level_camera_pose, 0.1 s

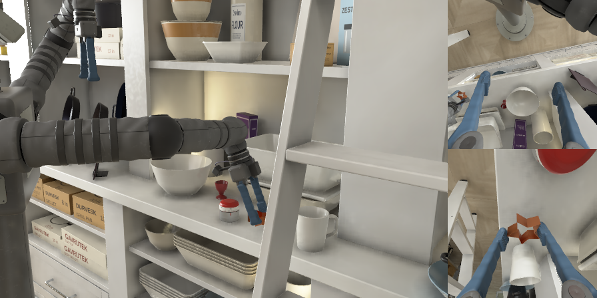R 104 474 1164, 33 93 -15, 41 0 91, 59. L -417 90 1341, 0 100 0, -47 0 88, 124. Camera 534, 0 23 97, 100 0 0
R526619541533593485541500591059 L396523585500600500453500588124

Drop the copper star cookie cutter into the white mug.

R530604539534593488535500594045
